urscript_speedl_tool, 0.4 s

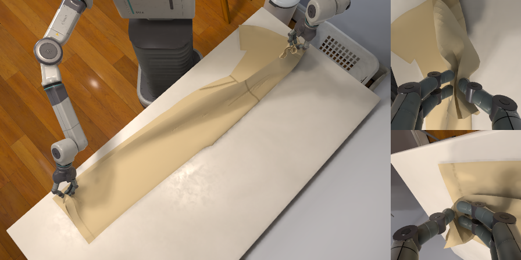R -567 1289 126, -20 72 -66, 71 57 41, 2, tips 0 -10 143, 12 9 144, -12 10 145. L 426 1076 734, -5 100 7, 58 8 -81, 3, tips 0 11 145, 12 -10 147, -12 -9 146. Camera 1351, 0 95 31, 100 0 0

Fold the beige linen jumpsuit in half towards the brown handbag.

speedl(in_tool([0.005, -0.002, 0.001, -0.05, 0.03, -0.01]), a=5) # right
rq_move(254) # right
set_thumb([0.000, 0.000, 0.000]) # right
set_index([0.000, 0.000, 0.000]) # right
set_middle([0.000, 0.000, 0.000]) # right
speedl(in_tool([0.015, 0.012, 0.046, -0.06, -0.01, 0.10]), a=5) # left
rq_move(255) # left
set_thumb([0.000, 0.000, 0.000]) # left
set_index([0.000, 0.000, 0.000]) # left
set_middle([0.000, 0.000, 0.000]) # left
